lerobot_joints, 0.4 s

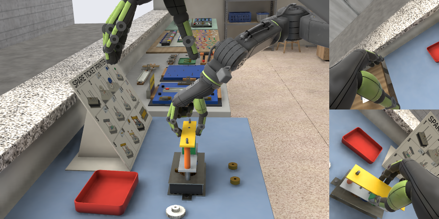R joints 103 64 -110 116 58 -61 65, 501 -279 140, 0 0 -100, 100 -5 0, 33, tips 15 21 124, 24 69 125, 6 69 125, -10 40 66, -22 39 59. L joints 112 20 -74 79 -106 98 -124, 551 66 410, 0 0 -100, -100 0 0, 96, tips 15 12 123, 21 -106 124, 4 -106 125, -13 -107 122, -28 -104 102. Torso joints 415. Base. Camera 503 619 513, 6 -94 -33, -100 -5 -3
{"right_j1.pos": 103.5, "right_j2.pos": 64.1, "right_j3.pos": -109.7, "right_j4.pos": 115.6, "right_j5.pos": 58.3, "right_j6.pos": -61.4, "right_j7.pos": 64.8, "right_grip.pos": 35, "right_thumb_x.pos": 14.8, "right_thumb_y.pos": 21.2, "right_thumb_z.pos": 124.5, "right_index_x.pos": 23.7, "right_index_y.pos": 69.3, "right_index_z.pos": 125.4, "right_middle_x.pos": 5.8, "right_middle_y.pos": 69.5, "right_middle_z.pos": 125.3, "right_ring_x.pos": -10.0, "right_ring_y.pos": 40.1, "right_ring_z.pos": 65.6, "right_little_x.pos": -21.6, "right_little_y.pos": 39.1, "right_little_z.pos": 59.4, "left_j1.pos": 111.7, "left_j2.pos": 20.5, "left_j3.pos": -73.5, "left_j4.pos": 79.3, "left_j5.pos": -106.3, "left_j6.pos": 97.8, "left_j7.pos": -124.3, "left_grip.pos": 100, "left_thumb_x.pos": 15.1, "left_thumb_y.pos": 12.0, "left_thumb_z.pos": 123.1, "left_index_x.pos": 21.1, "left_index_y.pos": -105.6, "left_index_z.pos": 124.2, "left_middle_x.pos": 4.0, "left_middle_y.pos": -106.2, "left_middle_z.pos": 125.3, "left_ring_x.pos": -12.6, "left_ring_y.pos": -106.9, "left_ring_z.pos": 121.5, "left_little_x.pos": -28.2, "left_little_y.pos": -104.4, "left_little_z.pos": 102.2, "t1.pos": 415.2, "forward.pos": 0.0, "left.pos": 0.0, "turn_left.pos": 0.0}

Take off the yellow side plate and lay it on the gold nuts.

{"right_j1.pos": 107.6, "right_j2.pos": 64.4, "right_j3.pos": -109.3, "right_j4.pos": 115.9, "right_j5.pos": 62.6, "right_j6.pos": -63.7, "right_j7.pos": 62.5, "right_grip.pos": 17, "right_thumb_x.pos": 16.8, "right_thumb_y.pos": 39.2, "right_thumb_z.pos": 120.5, "right_index_x.pos": 22.7, "right_index_y.pos": 60.5, "right_index_z.pos": 123.3, "right_middle_x.pos": 5.9, "right_middle_y.pos": 60.7, "right_middle_z.pos": 122.2, "right_ring_x.pos": -10.0, "right_ring_y.pos": 40.1, "right_ring_z.pos": 61.3, "right_little_x.pos": -20.1, "right_little_y.pos": 39.3, "right_little_z.pos": 54.6, "left_j1.pos": 111.6, "left_j2.pos": 20.6, "left_j3.pos": -73.6, "left_j4.pos": 79.6, "left_j5.pos": -106.3, "left_j6.pos": 97.8, "left_j7.pos": -124.2, "left_grip.pos": 100, "left_thumb_x.pos": 15.0, "left_thumb_y.pos": 12.0, "left_thumb_z.pos": 123.1, "left_index_x.pos": 21.1, "left_index_y.pos": -105.6, "left_index_z.pos": 124.2, "left_middle_x.pos": 4.0, "left_middle_y.pos": -106.2, "left_middle_z.pos": 125.3, "left_ring_x.pos": -12.6, "left_ring_y.pos": -106.9, "left_ring_z.pos": 121.5, "left_little_x.pos": -28.2, "left_little_y.pos": -104.4, "left_little_z.pos": 102.2, "t1.pos": 416.2, "forward.pos": -0.1, "left.pos": 0.0, "turn_left.pos": 0.0}
